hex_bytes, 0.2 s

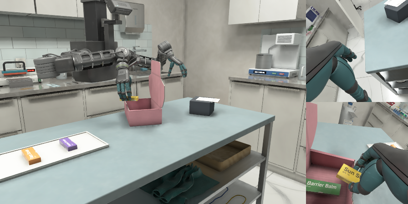R -115 236 1070, 18 98 -2, -7 -1 -100, 30, tips 15 23 124, 21 67 126, 4 67 125, -13 66 122. L 165 202 1623, 0 100 0, -89 0 46, 96, tips 15 12 123, 21 -106 124, 4 -106 125, -13 -107 122. Base. Camera 356, 0 24 97, 100 1 0

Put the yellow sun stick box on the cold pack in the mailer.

91761C8428477F8690DA6800800800800800800800800800800800800800800800800800800000800800800800800800800800800800800800800800800
